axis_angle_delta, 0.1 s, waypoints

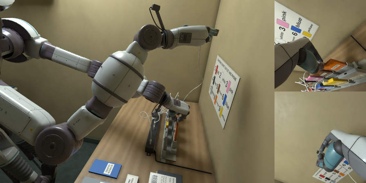R 937 -168 661, 70 72 -2, 72 -70 -1, 2, tips 25 42 134, 27 72 136, 9 56 79. L 911 -123 218, 21 42 -88, -97 22 -13, 0, tips 21 -44 153, 25 -66 155, 9 -56 79. Base. Camera 610 -799 718, 10 89 -44, 99 -10 2

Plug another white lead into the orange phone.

right position: 0.1 0.0 0.0; rotation: 0.14 0.01 0.99 0.7; gripper: 0.0; thumb: 0.1 0.9 -0.3; index: 0.2 -0.9 -0.5; middle: 0.0 0.0 0.0
left position: 0.1 0.0 -0.2; rotation: 0.97 -0.24 0.00 1.5; thumb: 0.3 -1.3 -0.4; index: 0.2 1.3 -0.5; middle: 0.0 0.1 0.1
base: 0.0 0.1 0.0
